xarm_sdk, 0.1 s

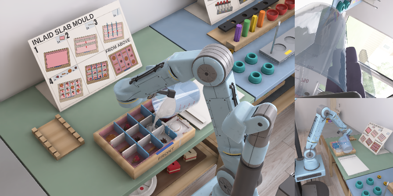R 446 -43 956, -3 -93 -37, 55 -32 77, 3. Base. Camera -342 743 2014, 53 -46 -71, -65 -76 0
arm.set_servo_cartesian([446.4, -43.1, 956.2, 115.6, 31.3, 12.4])
arm.set_gripper_position(38)
base.move(0.0, 0.0, 0.0)

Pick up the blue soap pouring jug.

arm.set_servo_cartesian([453.0, -35.5, 959.1, 115.0, 31.4, 12.1])
arm.set_gripper_position(0)
base.move(0.0, 0.1, 0.0)
